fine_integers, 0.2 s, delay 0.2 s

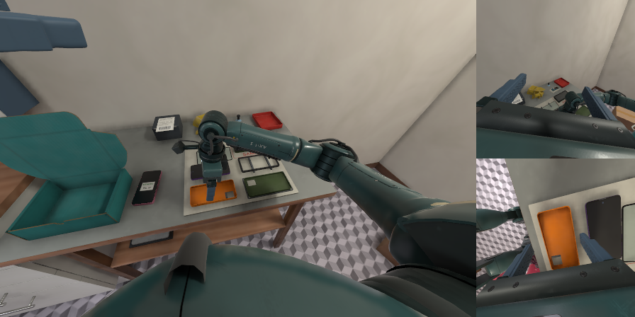R 424 5 78, -1 19 -98, 100 0 -1, 91. L 354 135 482, 78 -61 -14, -63 -75 -20, 110. Base. Head -13 45. Camera 109 -19 490, 69 -16 -70, -23 -97 0
42367,464,7772,-21218,-21093,-1854,9100,35401,13464,48216,19619,-9140,18336,11000,0,0,0,-2289,7805

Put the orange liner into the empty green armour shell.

42841,328,4611,-21406,-21139,-1893,9100,35400,13462,48220,19618,-9141,18337,11000,-2,-1,0,-2286,7804
